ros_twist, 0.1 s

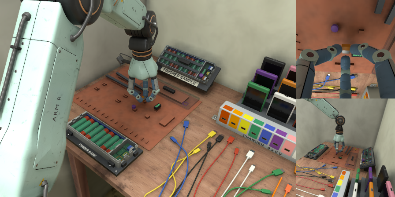R 446 -261 56, -6 -7 -100, 31 -95 5, 14, tips 0 -16 147, 14 9 147, -12 7 146. Camera -254 -161 608, 78 -12 -62, -13 -99 4

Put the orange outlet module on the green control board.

twist: {linear: {x: -0.239, y: 0.090, z: 0.001}, angular: {x: 0.03, y: 0.00, z: -0.07}}
gripper: {position: 0.011}
thumb: {thumb_x: 0.000, thumb_y: 0.000, thumb_z: 0.000}
index: {index_x: 0.000, index_y: 0.000, index_z: 0.000}
middle: {middle_x: 0.000, middle_y: 0.000, middle_z: 0.000}
